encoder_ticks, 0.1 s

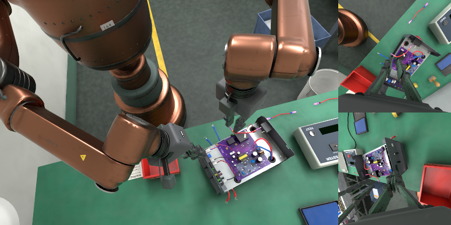R joints 86 9 -75 42 -76 62 -149, 631 234 141, 2 47 -88, 21 -86 -46, 0. L joints 50 65 -34 89 -106 97 -33, 576 353 158, 8 1 -100, 87 49 7, 16. Torso joints 412. Camera 771 214 713, -46 -6 -89, 20 96 -17
3031,2154,1200,2528,1186,2753,355,0,2617,2784,1658,3063,844,3155,1675,16,412

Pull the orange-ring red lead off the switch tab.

3022,2127,1192,2499,1179,2735,347,0,2640,2749,1647,2998,834,3204,1888,16,411
